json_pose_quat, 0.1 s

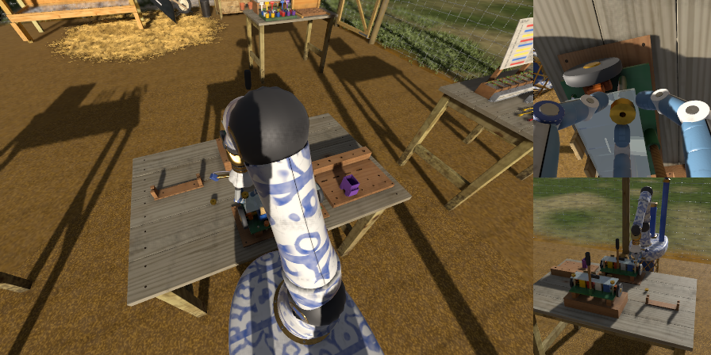R 448 38 162, 0 0 -100, 74 -67 0, 34, tips 0 -25 146, 22 12 146, -22 13 146. Base. Camera 12 123 784, 60 -23 -77, -36 -93 0
{"arm": {"position": [0.448, 0.038, 0.162], "rotation": [0.002, -0.914, -0.406, 0.000], "gripper": 0.034, "thumb": [0.000, -0.025, 0.146], "index": [0.022, 0.012, 0.146], "middle": [-0.022, 0.013, 0.146]}, "base": [0.000, 0.000, 0.000]}

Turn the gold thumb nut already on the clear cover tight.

{"arm": {"rotation": [0.003, -0.778, -0.628, 0.000], "thumb": [0.000, -0.024, 0.146], "middle": [-0.021, 0.012, 0.146]}}
